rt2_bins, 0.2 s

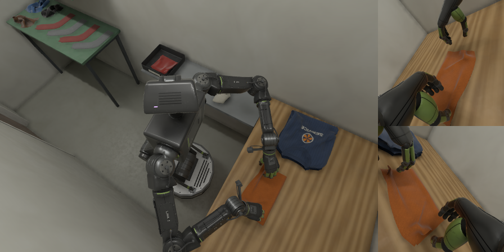R 486 -191 107, 4 -1 -100, 96 26 4, 47, tips 15 16 124, 21 78 126, 4 79 126, -13 79 122, -27 81 109. L 499 34 100, 0 1 -100, -62 79 1, 46, tips 16 -18 124, 21 -77 125, 4 -80 125, -12 -79 121, -27 -81 109. Base. Camera 251 -325 1170, -21 38 -90, 92 39 -4

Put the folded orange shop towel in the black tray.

0 139 132 128 129 129 146 128 128 128 128 128 128 128 128 128 128 128 128 128 128 128 128 127 122 128 128 128 113 164 128 127 129 128 129 129 128 130 129 128 128 128 128 128 128 128 128 128
